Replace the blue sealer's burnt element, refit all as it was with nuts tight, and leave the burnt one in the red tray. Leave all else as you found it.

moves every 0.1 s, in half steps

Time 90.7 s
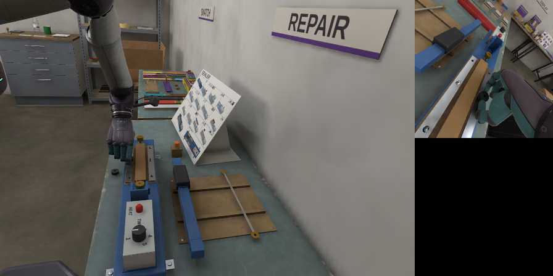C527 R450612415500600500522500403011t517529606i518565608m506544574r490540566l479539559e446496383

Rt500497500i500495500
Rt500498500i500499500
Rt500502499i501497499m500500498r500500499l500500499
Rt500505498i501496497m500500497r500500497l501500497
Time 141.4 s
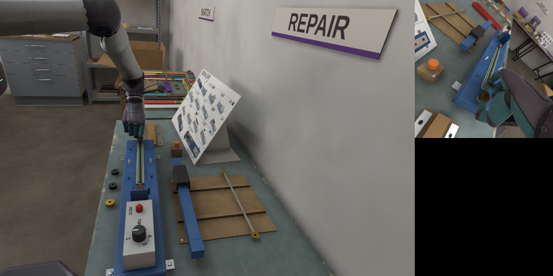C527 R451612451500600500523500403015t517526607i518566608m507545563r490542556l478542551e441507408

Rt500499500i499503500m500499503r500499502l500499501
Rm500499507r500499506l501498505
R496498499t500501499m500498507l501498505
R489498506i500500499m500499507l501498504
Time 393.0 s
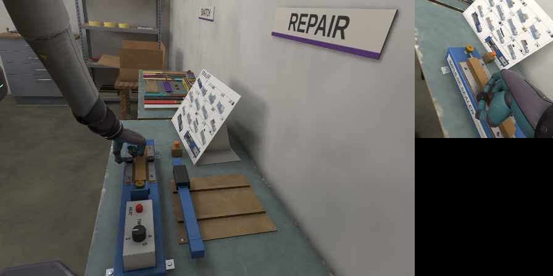C527 R452612415499600501573500568010t518528607i518562608m507544566r490541559l479540553e439488345

R496502499496638499500t500509496m500501498r500501498l500501498e539542583
R496502499498638500500
R496502499498638500500
R496502501498638500500i502492496m500500499r499501499l500501499e529574572
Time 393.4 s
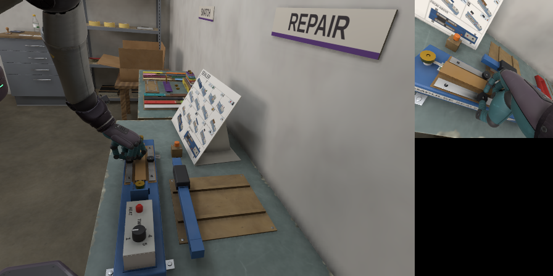C527 R451612415500600501600500496010t517529607i518563608m507545564r490542557l478541552e444495357

R496502501498638500500
R494502501498638500500
R494502501498638500500e514576541
R493502503498638502500
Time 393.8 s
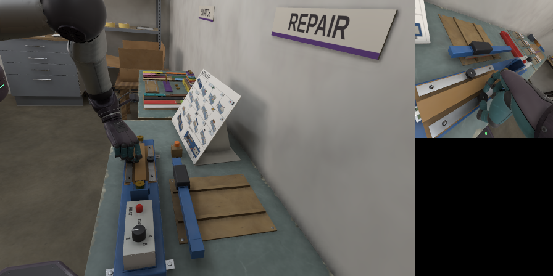C527 R451612415501600501567500426010t514529607i519563608m507545563r489543556l478542551e448507366

R493502503500638502500t505508496
R493502503500638502500e504566503
R489502502500638502500
R485502504500638502500
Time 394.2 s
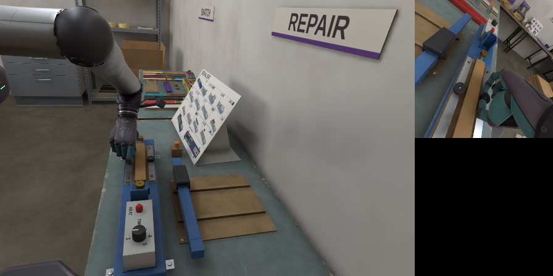C527 R452612415501600500505500400009t518530606i519563608m507545563r489543556l478542551e448517367

R483500505500632500500t500506497e495554469
R480500509500596502500t499506498i500492497
Rt499504499i500493497
R479498515502518502500t499504499i500493497
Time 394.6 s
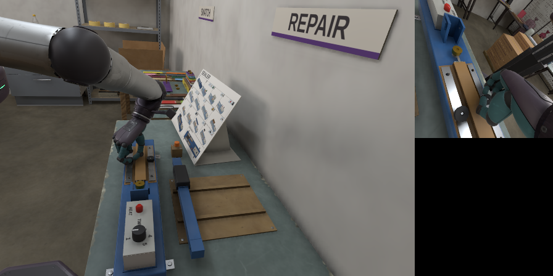C527 R453613414500600499441499419000t519536604i520557606m507545563r489543556l478542551e448524362

Rt499505498i500493497
Rt499504499i500493498
Rt499504499
Rt499501500i501496498l500499501
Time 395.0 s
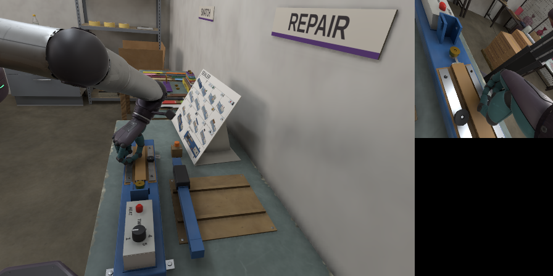C527 R453613413500600499438499422000t519541603i519554606m507545563r489543556l478542551e447524361

Rt498494502i499504500m500499505r500500502l501498503
Rt498489503i498512501m500500506r501498507l501498506
R480496521t497485503i498515501m500498508r501498508l501498507
Rt498487502i497515501m500500507
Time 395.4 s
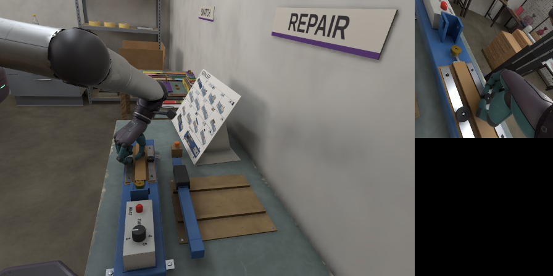C527 R453613414500600499438500422008t517529606i519561606m507543570r490540563l479539558e447524362

Rt499493501i497515502r500500504
Rt500498500l500500501
Ri500500501
Ri500496500
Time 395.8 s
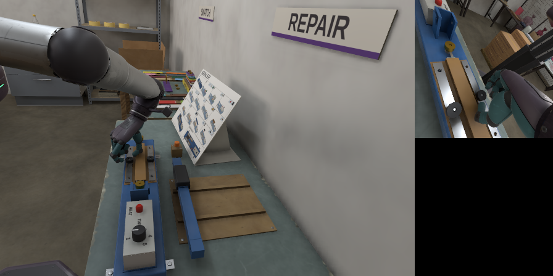C527 R450612416500600500438499421019t517525606i517572608m507544574r490541566l478539559e447524363

hold
R498498498500480498500i500498500
R498496498500446498500
R498492498500412500500
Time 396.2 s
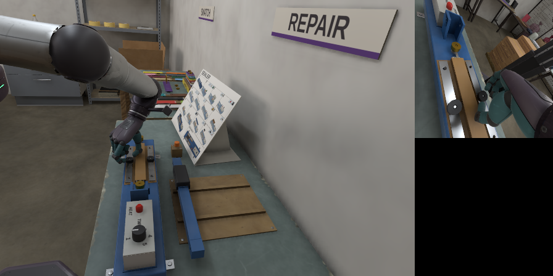C527 R450612416500600500446500416017t517525606i517569608m507544574r490541566l478539559e448523364

R498490498500394500500
R499492496500388500500e503460517
R499498496500388500500
R499504496500386500500
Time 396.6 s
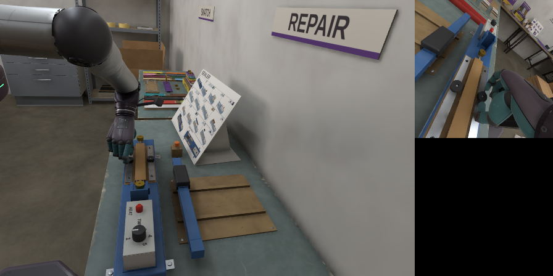C527 R451612415500600500514500401017t517525606i517569608m507544574r490541566l478539559e448516367

R500506498500386500500
R498506498500406500500
R498502498500442500500
hold
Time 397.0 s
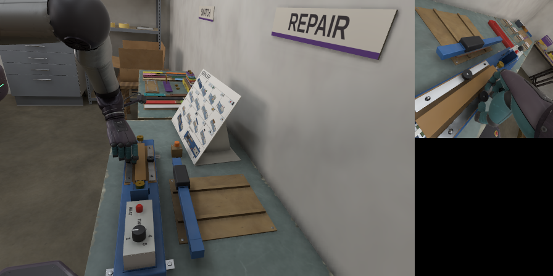C527 R451612415500600500560500420017t517525606i517569608m507544574r490541566l478539559e448509367

hold
R498498498500500500500
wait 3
R499500496
hold
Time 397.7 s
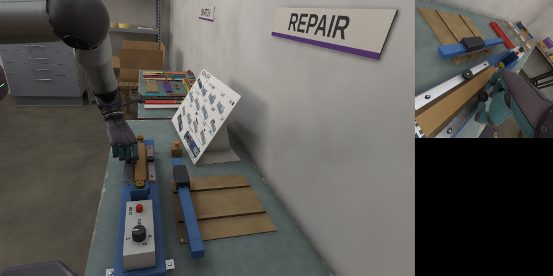C527 R451612415500600500561500420017t517525606i517569608m507544574r490541566l478539559e448508367

hold
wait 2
Rt500504500i500495500
hold
Ri501495500
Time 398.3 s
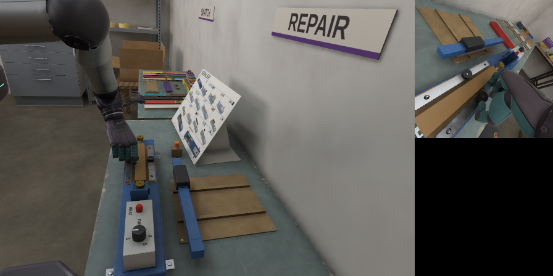C527 R451613415500600500561500420013t517527606i517566608m507544574r490541566l478539559e448509367

Rt501502500i501495500
Ri501495500
Rt500498500i500499499
Rt500501499i500497498m500500499r500500499
Rt500503498i501496497m500500497r500500497l501500498
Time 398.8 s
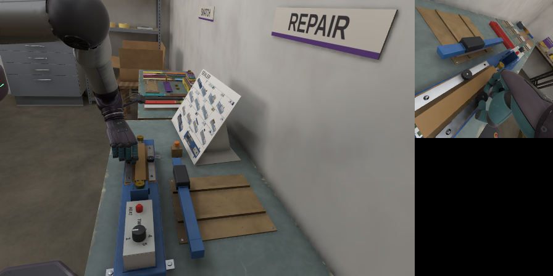C527 R451613415500600500560500420011t517528606i518563608m507544573r490541566l478539559e448508367

R498498500500524500500t500505499i501494498e500518498
R498498502500568500500t500505498i501493497m500500497r500500497l501500497
R498500502500610500500i501492497m500500497r500500497
R498500502500634500500t502506497i501491496m500500497l500500498
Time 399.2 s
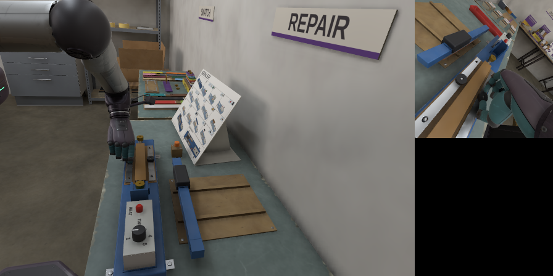C527 R451612415500600500526500403010t516529607i518563608m507544569r490541562l479539556e448513367

R496500501500616500500m500500497r500500497l500500498e501554492
R496500501500574500500t503507497i502491497m500500497l500501498
R496500501i502490496m500500497r499500497l500501498
hold
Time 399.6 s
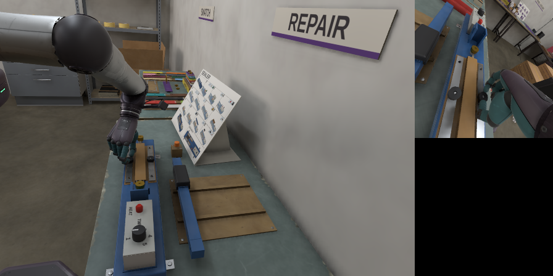C527 R451612415500600500485500401010t516529607i519564608m507544566r490541559l479540554e448519366

Rt503507496m500500497r500501498l500501498
hold
Rt502506497i500492496r500501499
Rt501502499i500497499m500500501r500499500l500500501
Rt500499500i500501500m500500502r500499501l500499501
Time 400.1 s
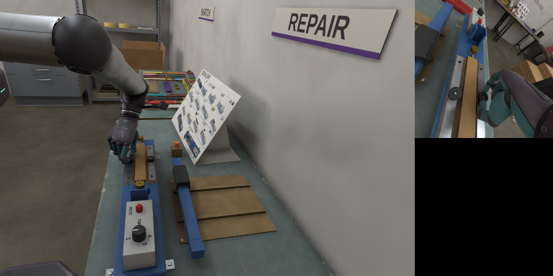C527 R451612415500600500484500401010t516529607i518564608m507544564r490541558l478541552e448519366

Rt500496501i500503500
Rt500494500i500505500
Rt500494500i499508499m500499504r500500502l500500502
Ri499505499m500500506
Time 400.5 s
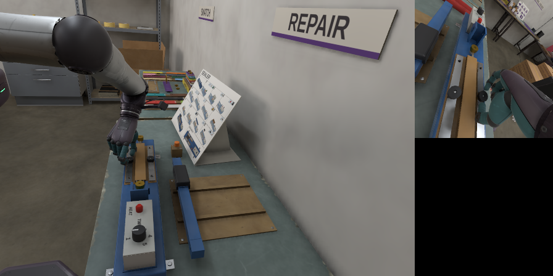C527 R450613416500600500484500401019t516523607i518571608m507543567r490540559l478540554e448520366

Rt501499500m500500506r500501504l501499505
R498496498i499500500m500500505r500500504
R498484498l501499504
R498466498m500500502r500500502e500464502
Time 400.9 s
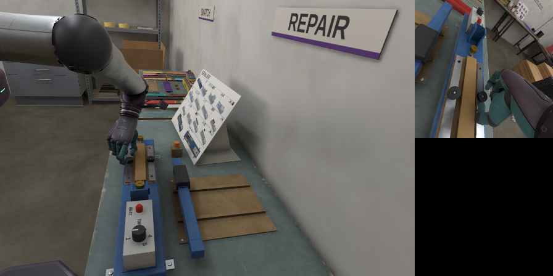C527 R450611415500600500484500401020t517523607i517572608m507543573r490540564l479539559e448519366

R498444498r500500502e497438504
R498432498e496432501
R498446498r500500502
hold
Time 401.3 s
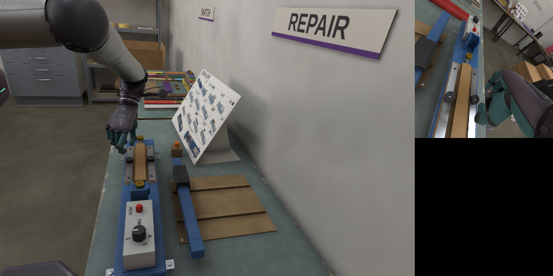C527 R450602415500600500484500401020t517523607i517571608m507544574r491540566l479539559e448510366

hold
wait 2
Rt500499501i500501502m499500501
Rt501495508i500508511m499501512
Rt502482516i501521517m498509532
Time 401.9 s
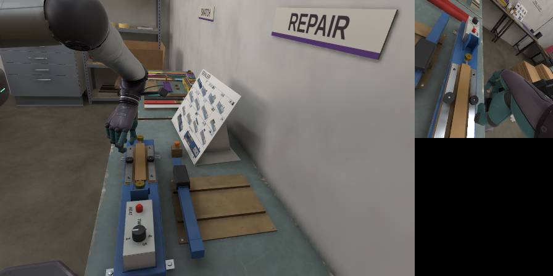C527 R450601415500600500484500401022t517521609i516574612m506543577r491540566l479539559e448509366

Rt499472515i505529513m499537547
Rt500472508i507523505m501559538
Rt498482501i506512500m502547519
Rt498492499i503505499m502529502
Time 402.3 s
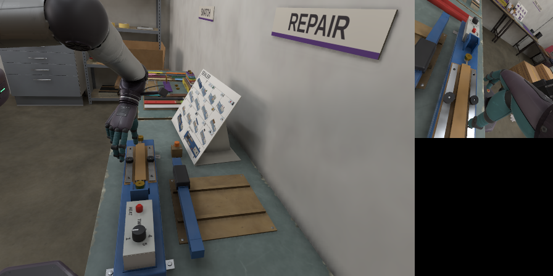C527 R450601415500600500484500401094t517491624i523604624m506595626r491540566l479539559e448509366

Ri501502500m500512499
hold
Rt500499500m500503500
Rt500502501i500497501m500498500
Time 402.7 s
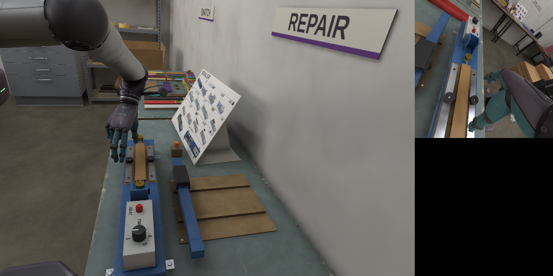C527 R450601415500600500484500401096t515488623i524606624m506606625r491540566l479539559e448509366

R514490490500482500500t500516501i500488501m500487500
R534476475500454500500t500511501i500487501
R557462461500428500500t500512500i500488500m500488500
R566456454500414500500t500511500i500489500m500488500
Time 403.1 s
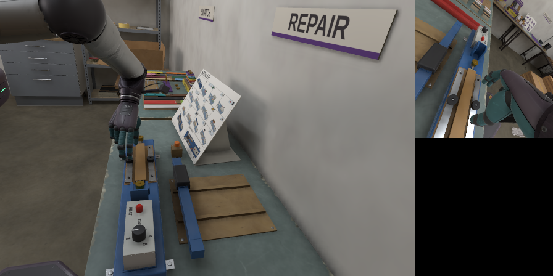C527 R455599412500600500504500400077t515501624i523593625m506593625r491540566l479539559e447504364

R569456450500410500500t500513500i500488500m500488500
R568456452500410500500t500514500i500488500m500488500e469436430
R569460450500410500500t500501500i501500500m501500500e462440421
R570464453500410498500t500505500i500499500m500498500r500500499e457446414
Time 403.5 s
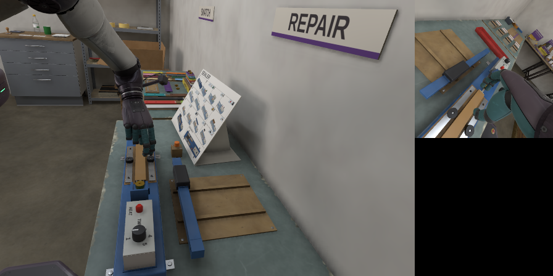C527 R467592405499600500553501415051t515515624i524580625m506581625r491540566l479539559e442493353

R571474451500410498500t500502500i500495500m500495500r499500500e453452411
R571488449500410498500i500495500m500495500e450464409
R573500447500410500500t500503500i500495500m500495500e450478409
R575510447500410500500t500505500e450490411
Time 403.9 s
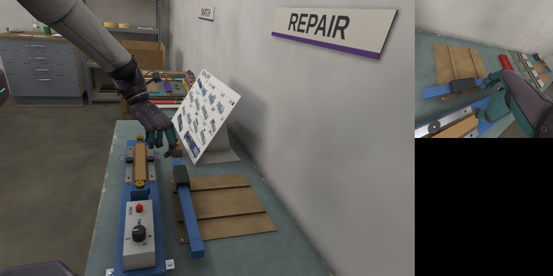C527 R479589397500600500588500453045t515517625i524577626m506577625r490540566l479539559e434486338

R575514447500410498500t501511498i499495499m500495499r500500497l500501498e452498419
R573518449500410498500t500503500i500497500m500498500r501500500l500501500e457504430
R564524454500418498500t500497500i500501500m500501500r500500501l500500501
R555534460502432498500m500502501
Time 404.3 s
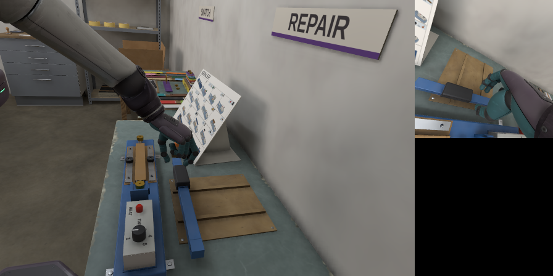C527 R492592388500600499600500503037t515522624i524573625m506574625r490540566l479539559e427486326

R539548472502454498500i500502500
R523562485e515554484
R509556495e516554488
R500536500e509540491
